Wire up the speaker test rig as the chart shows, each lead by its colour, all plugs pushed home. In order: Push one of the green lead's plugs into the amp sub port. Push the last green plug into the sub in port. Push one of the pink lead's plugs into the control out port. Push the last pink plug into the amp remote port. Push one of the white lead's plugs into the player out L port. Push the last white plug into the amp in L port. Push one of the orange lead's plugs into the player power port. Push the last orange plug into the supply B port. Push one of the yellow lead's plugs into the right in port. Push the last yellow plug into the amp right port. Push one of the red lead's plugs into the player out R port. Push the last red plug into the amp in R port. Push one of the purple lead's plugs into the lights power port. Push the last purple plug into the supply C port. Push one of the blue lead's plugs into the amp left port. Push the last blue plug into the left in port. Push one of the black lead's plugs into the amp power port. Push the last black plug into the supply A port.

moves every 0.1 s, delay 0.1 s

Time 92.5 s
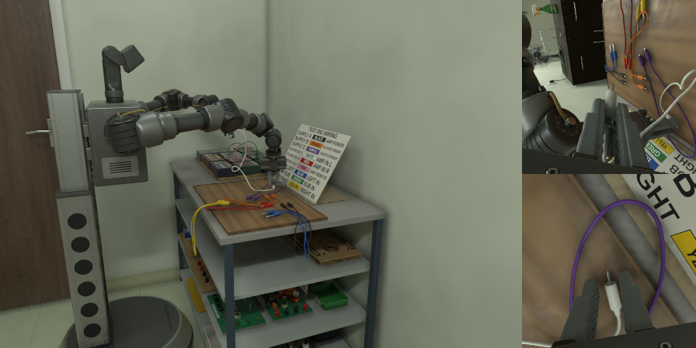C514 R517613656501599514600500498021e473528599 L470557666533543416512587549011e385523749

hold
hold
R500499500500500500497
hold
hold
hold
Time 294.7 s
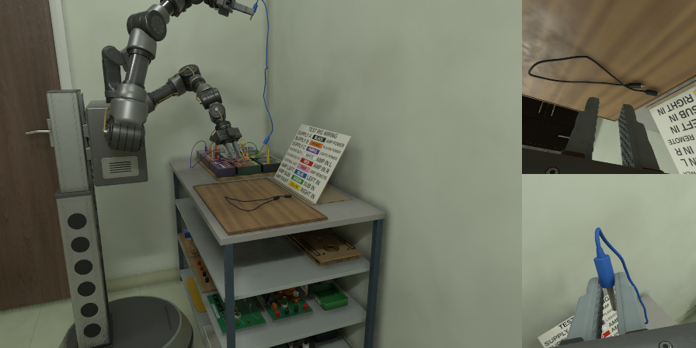C514 R498436621594534495495499400014e409452583 L478576631540581457577496563022e419495709

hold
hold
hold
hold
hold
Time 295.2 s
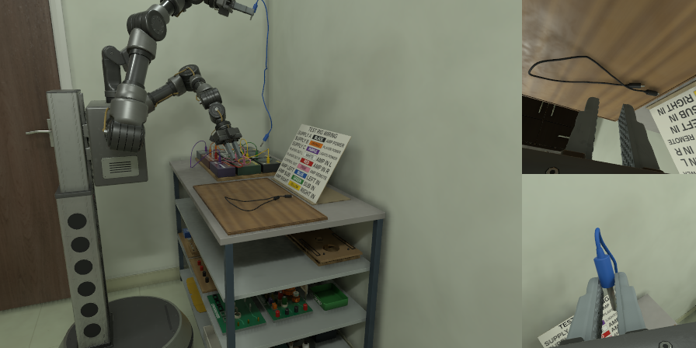C514 R498436621594534495495499400014e409452583 L478576631540581457577496563022e419495709

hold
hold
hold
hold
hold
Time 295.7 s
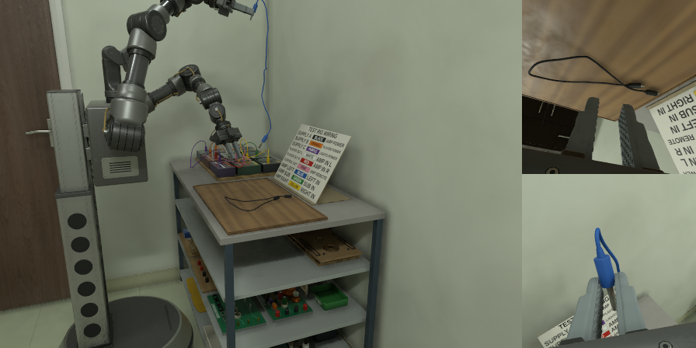C514 R498436621594534495495499400014e409452583 L478576631540581457577496563022e419495709

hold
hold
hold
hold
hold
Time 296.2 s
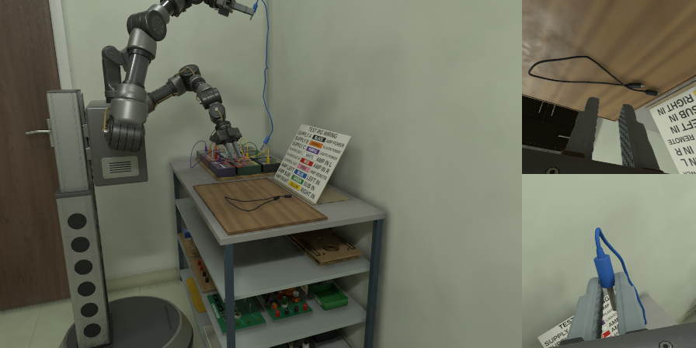C514 R498436621594534495495499400014e409452583 L478576631540581457577496563022e419495709

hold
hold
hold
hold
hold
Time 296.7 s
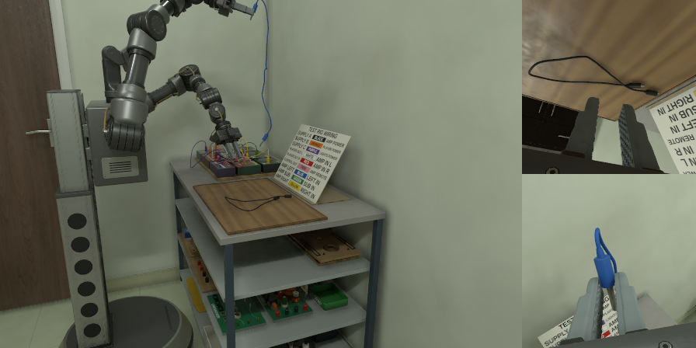C514 R498436621594534495495499400014e409452583 L478576631540581457577496563022e419495709

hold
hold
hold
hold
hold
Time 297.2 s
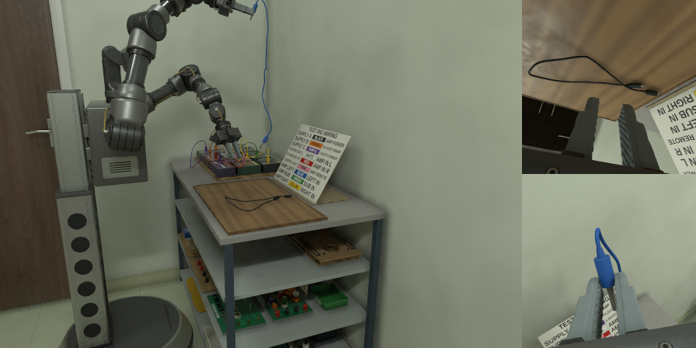C514 R498436621594534495495499400014e409452583 L478576631540581457577496563022e419495709

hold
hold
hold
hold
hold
